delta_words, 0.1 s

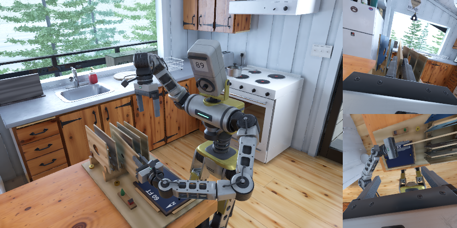R -106 410 923, 6 99 -12, -63 14 77, 110. L -172 626 901, -63 -18 76, 77 0 64, 15. Base. Camera 802, -1 42 91, 100 3 0

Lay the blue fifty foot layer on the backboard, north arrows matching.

R right 0 L tipaway 0 close 15 B500500500
